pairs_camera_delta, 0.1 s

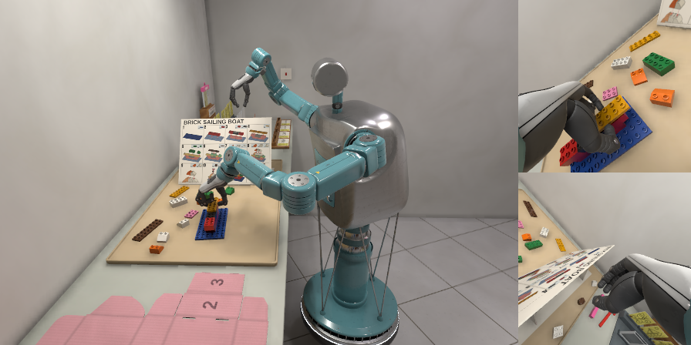R -83 -315 1479, 6 92 40, -100 7 -1, 16, tips 15 31 124, 21 63 125, 4 62 125. L -167 126 1163, 6 90 43, 100 -6 -1, 20, tips 17 -22 107, 17 -70 108, 6 -45 63. Base. Camera 617, -5 -92 -40

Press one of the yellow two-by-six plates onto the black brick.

R: position x=+0 y=+0 z=+0 grip=+1 thumb thumb_x=+0 thumb_y=+0 thumb_z=+0 index index_x=+0 index_y=+1 index_z=+0 middle middle_x=+0 middle_y=+1 middle_z=+0 | L: position x=-1 y=-6 z=-8 rotation rx=-0.7 ry=-0.1 rz=+0.3 grip=-6 thumb thumb_x=+1 thumb_y=-6 thumb_z=+0 index index_x=+1 index_y=+6 index_z=+0 middle middle_x=+0 middle_y=+1 middle_z=+11 | base forward=+0 left=+0 turn_left=+0.0
